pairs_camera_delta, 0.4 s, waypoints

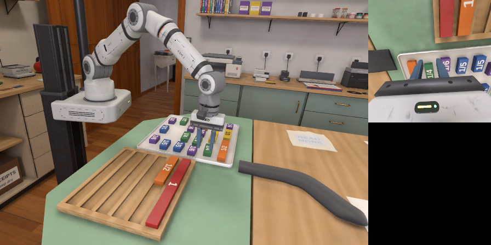R 74 81 801, -6 92 38, -96 -17 24, 34. Base. Camera 1295, 6 -93 -37

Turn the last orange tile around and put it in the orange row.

position x=+77 y=-7 z=+62 rotation rx=+0.2 ry=+0.1 rz=-0.1 | base forward=+0 left=+0 turn_left=+0.0
